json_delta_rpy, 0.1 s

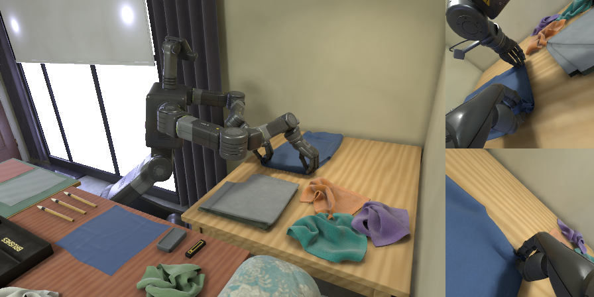R 611 -305 796, -5 4 -100, 84 -54 -7, 0, tips 15 47 120, 20 59 125, 4 57 124, -13 55 122, -28 57 109. L 451 -177 795, 14 -7 -99, -88 45 -15, 1, tips 16 -44 121, 24 -60 124, 5 -61 124, -13 -59 122, -27 -60 109. Base. Camera 186 -1423 1413, 6 92 -40, 99 -10 -7

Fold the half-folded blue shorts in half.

{"right": {"position": {"x": -0.8, "y": 0.3, "z": -0.4}, "rotation": {"roll": -0.1, "pitch": 0.2, "yaw": 0.0}, "index": {"index_x": -0.4, "index_y": -1.6, "index_z": -1.1}}, "left": {"position": {"x": 0.5, "y": -0.3, "z": 0.1}, "rotation": {"roll": -0.3, "pitch": -0.2, "yaw": 0.0}, "grip": 0.00, "thumb": {"thumb_x": 0.1, "thumb_y": -1.1, "thumb_z": -0.8}, "little": {"little_x": 0.0, "little_y": 1.1, "little_z": 0.0}}}
